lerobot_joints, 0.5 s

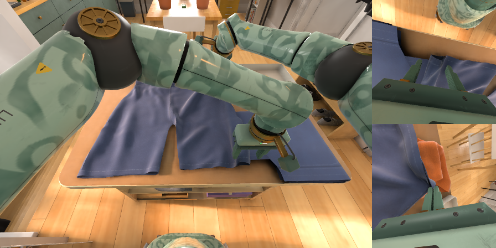R joints 103 13 -99 50 -118 63 -63, 767 -108 107, 54 11 -83, 84 -3 54, 2. L joints 115 -22 -109 79 129 -80 118, 377 -180 64, 1 -3 -100, 1 100 -3, 59. Torso joints 236. Base. Head 0 53. Camera 186 0 461, 61 0 -80, 0 -100 0
{"right_j1.pos": 103.1, "right_j2.pos": 12.7, "right_j3.pos": -99.3, "right_j4.pos": 50.3, "right_j5.pos": -117.8, "right_j6.pos": 62.9, "right_j7.pos": -63.2, "right_grip.pos": 2, "left_j1.pos": 115.3, "left_j2.pos": -21.6, "left_j3.pos": -109.4, "left_j4.pos": 78.9, "left_j5.pos": 129.4, "left_j6.pos": -79.6, "left_j7.pos": 117.6, "left_grip.pos": 54, "t1.pos": 235.6, "forward.pos": 0.0, "left.pos": 0.0, "turn_left.pos": 0.0, "pan.pos": 0.1, "tilt.pos": 52.7}

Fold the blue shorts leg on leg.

{"right_j1.pos": 103.0, "right_j2.pos": 12.6, "right_j3.pos": -99.2, "right_j4.pos": 50.0, "right_j5.pos": -117.8, "right_j6.pos": 62.7, "right_j7.pos": -63.3, "right_grip.pos": 3, "left_j1.pos": 109.4, "left_j2.pos": -23.5, "left_j3.pos": -109.1, "left_j4.pos": 74.6, "left_j5.pos": 126.7, "left_j6.pos": -84.1, "left_j7.pos": 118.7, "left_grip.pos": 56, "t1.pos": 235.9, "forward.pos": -0.1, "left.pos": 0.0, "turn_left.pos": 0.0, "pan.pos": 0.1, "tilt.pos": 52.6}
